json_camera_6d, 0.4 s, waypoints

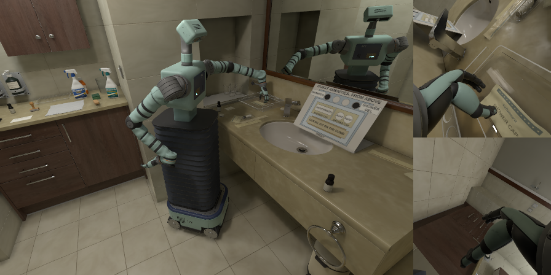R -371 160 1358, -45 -9 89, -80 47 -36, 81, tips 13 -10 103, 18 89 104, 3 90 105. L 473 -315 1760, -6 73 68, -49 -62 62, 44, tips 13 -11 105, 18 -68 105, 4 -68 105. Base. Camera 1028, -6 -86 -50
{"right": {"position": [-0.371, 0.160, 1.358], "rotation": [0.389, 0.876, 0.285, -0.802, 0.474, -0.364], "gripper": 0.081, "thumb": [0.013, -0.010, 0.103], "index": [0.018, 0.089, 0.104], "middle": [0.003, 0.090, 0.105]}, "left": {"position": [0.473, -0.315, 1.760], "rotation": [-0.872, 0.290, -0.395, -0.486, -0.615, 0.621], "gripper": 0.044, "thumb": [0.013, -0.011, 0.105], "index": [0.018, -0.068, 0.105], "middle": [0.004, -0.068, 0.105]}, "base": [0.000, 0.000, 0.000]}

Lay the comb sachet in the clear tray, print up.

{"right": {"position": [-0.371, 0.160, 1.359], "rotation": [0.390, 0.875, 0.286, -0.801, 0.476, -0.363], "gripper": 0.081, "thumb": [0.013, -0.010, 0.103], "index": [0.018, 0.089, 0.104], "middle": [0.003, 0.090, 0.105]}, "left": {"position": [0.467, -0.338, 1.759], "rotation": [-0.854, 0.406, -0.327, -0.488, -0.402, 0.775], "gripper": 0.044, "thumb": [0.013, -0.011, 0.104], "index": [0.018, -0.067, 0.105], "middle": [0.004, -0.068, 0.105]}, "base": [0.000, 0.000, 0.000]}
